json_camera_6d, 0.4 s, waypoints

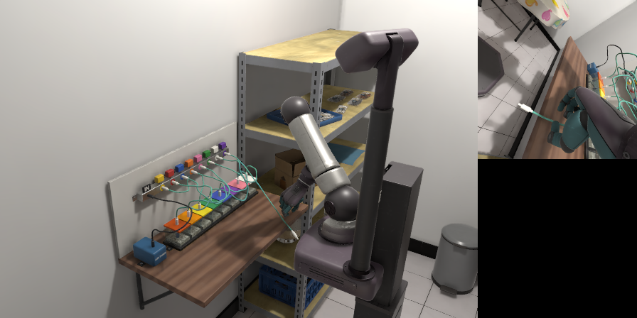R 208 228 1785, -18 76 62, -70 35 -63, 11, tips 18 28 107, 17 66 108, 6 44 74, -10 40 66, -22 39 60. Base. Camera 1854, 0 -91 -41
{"arm": {"position": [0.208, 0.228, 1.785], "rotation": [0.694, 0.546, -0.469, -0.698, 0.350, -0.625], "gripper": 0.011, "thumb": [0.018, 0.028, 0.107], "index": [0.017, 0.066, 0.108], "middle": [0.006, 0.044, 0.074], "ring": [-0.010, 0.040, 0.066], "little": [-0.022, 0.039, 0.060]}, "base": [0.000, 0.000, 0.000]}

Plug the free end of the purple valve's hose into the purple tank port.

{"arm": {"position": [0.218, 0.254, 1.793], "rotation": [0.690, 0.254, -0.678, -0.723, 0.284, -0.630], "gripper": 0.011, "thumb": [0.018, 0.028, 0.107], "index": [0.017, 0.066, 0.108], "middle": [0.006, 0.044, 0.074], "ring": [-0.010, 0.041, 0.065], "little": [-0.021, 0.039, 0.060]}, "base": [0.000, 0.000, 0.000]}
